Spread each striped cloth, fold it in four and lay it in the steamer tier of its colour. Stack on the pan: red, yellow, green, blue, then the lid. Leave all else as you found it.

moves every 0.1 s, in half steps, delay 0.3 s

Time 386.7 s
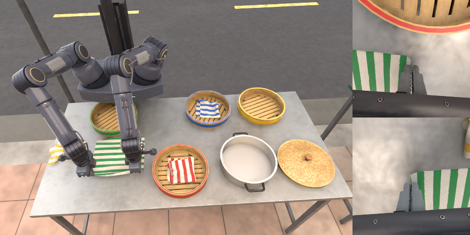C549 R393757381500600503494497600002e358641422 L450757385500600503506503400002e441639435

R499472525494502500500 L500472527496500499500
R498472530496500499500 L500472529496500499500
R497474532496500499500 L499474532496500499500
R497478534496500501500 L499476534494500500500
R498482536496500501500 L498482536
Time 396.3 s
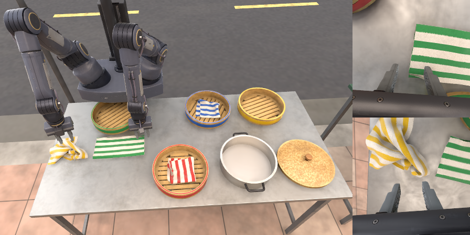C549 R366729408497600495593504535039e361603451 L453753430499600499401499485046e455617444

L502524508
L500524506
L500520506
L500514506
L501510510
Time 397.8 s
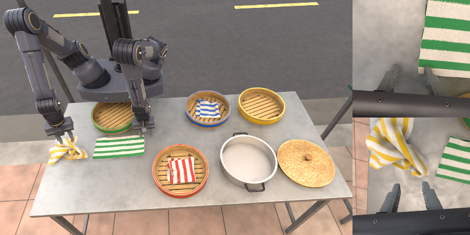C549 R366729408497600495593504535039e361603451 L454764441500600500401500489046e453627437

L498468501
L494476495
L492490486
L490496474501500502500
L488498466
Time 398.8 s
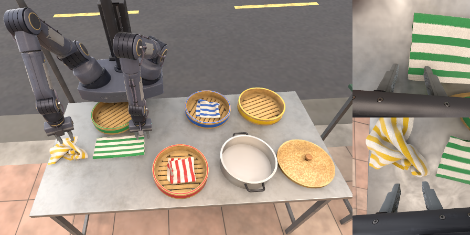C549 R366729408497600495593504535039e361603451 L450759431498600500401498489046e454622440

L497510488
L498518492
L499522496
L499514498
hold
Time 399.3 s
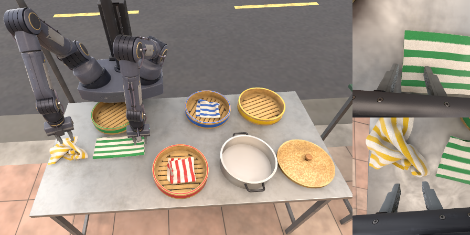C549 R366729408497600495593504535039e361603451 L448761425497600501401497489046e453626438

hold
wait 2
L501502502
hold
L500504500
L500504500
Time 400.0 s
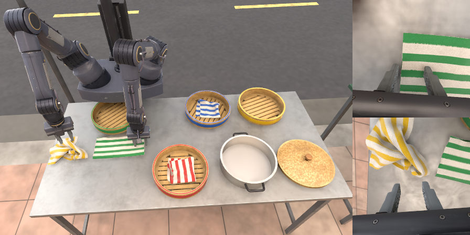C549 R366729408497600495593504535039e361603451 L448763425497600500401497489046e453628437

L501504502
hold
L501504502
hold
hold
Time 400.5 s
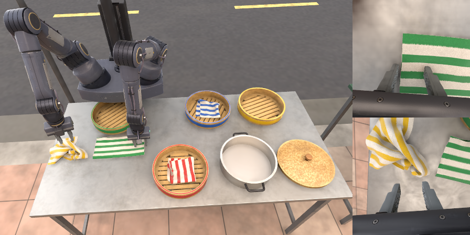C549 R366729408497600495593504535039e361603451 L448765425497600500401497489046e453628436

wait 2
L501504502500500500494
hold
L498502501498500501489
L494502502
L494502502501500502495
L494502502
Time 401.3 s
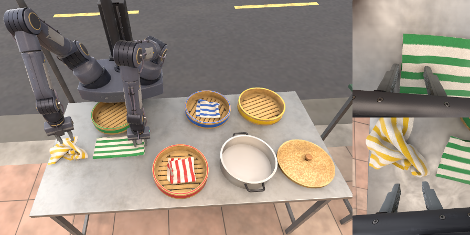C549 R366729408497600495593504535039e361603451 L447765424497600500401497489035e453629436

L496504501500500500495
L494504502
L494502502501500502495
L492502500
L494504502500500500495
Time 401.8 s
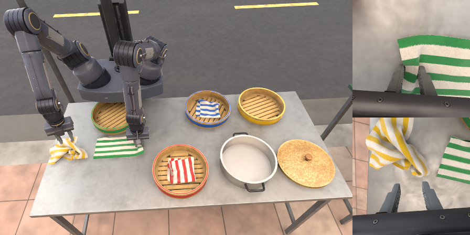C549 R366729408497600495593504535039e361603451 L446765424496600500401496489025e453629436

L494504502
L494502502500500500494
L494502502499500502500
L494504502499500502494
L494504502
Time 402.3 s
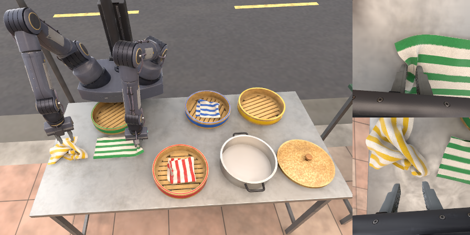C549 R366729408497600495593504535039e361603451 L444765424495600500401495489013e453629436

L494502502500500500494
L495502504500500500494
L499504502500500500495
hold
hold
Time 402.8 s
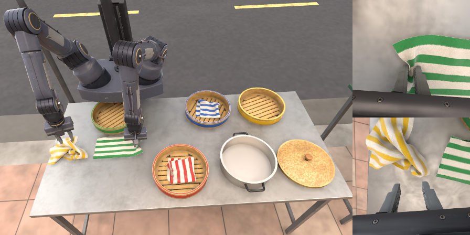C549 R366729408497600495593504535039e361603451 L443765424494600499401494489011e452629436

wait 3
L501500502
hold
L501500502
L501504504
hold
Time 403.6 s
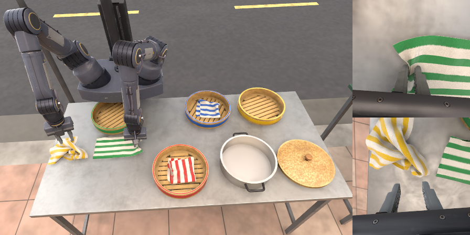C549 R366729408497600495593504535039e361603451 L443764424494600499401494489008e452628437

L502504506
hold
hold
hold
hold
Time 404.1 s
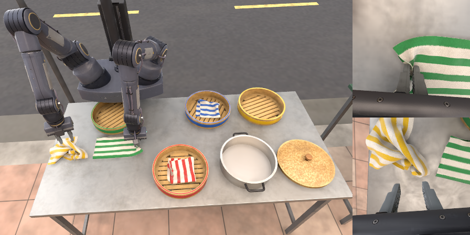C549 R366729408497600495593504535039e361603451 L443764424494600499401494489005e452628437

hold
R480492497502484499500 L499494502
R458486493502470499500 L494488502
R448486492502466499500 L492486500
R452486493502464501500 L494484500
R455486494502464501500 L494484502
R454486492502464499500e451508512 L494486502
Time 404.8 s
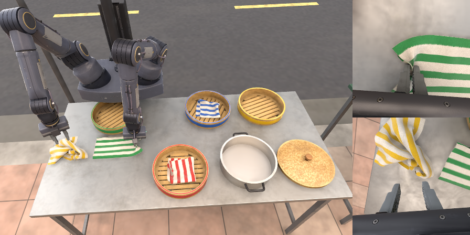C549 R359727407498600496586503551039e353603453 L441762424494600499401494489005e452627438

R452486493502466499500e446510514 L494486500
R450484494502466499500e448510513 L494484500
R452484493502464499500e451512512 L494484502
R452486493502464499500e456514513 L494484502
R452486493502464499500e458516512 L494486502
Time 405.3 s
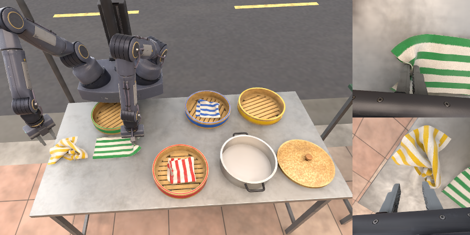C549 R346723404499600498563502577039e340605456 L440758424494600499401494489005e450623440

R457486494502468501500e464514511 L494486502
R474490497502480501500e478510504
L501496502
hold
hold
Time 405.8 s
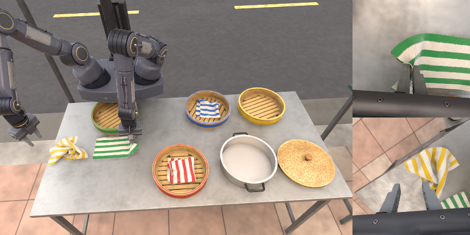C549 R334720402500600501538499592039e330608460 L438755424494600499401494489005e449620443

hold
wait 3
R505498503
hold
hold
R501498502
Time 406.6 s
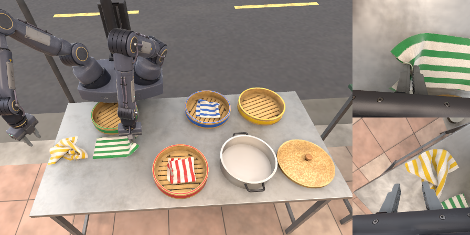C549 R334720402500600501538499593039e330608460 L438755424494600499401494489005e449620443

L496492501499500498500
L485482500501500496500
L477474500501500496500
L475472501500502494500
L475476499500502494500
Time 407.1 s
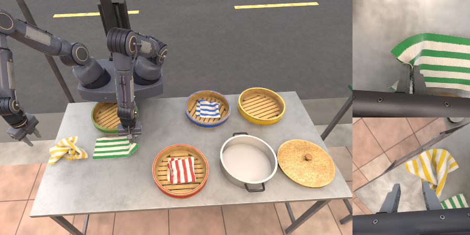C549 R334720402500600501538499593039e330608460 L436753424495600500401495489005e446619445

L475480499500500494500
L475484501500500494500
L475488499500502494500
L473494500500502494500
L475498501500500492500
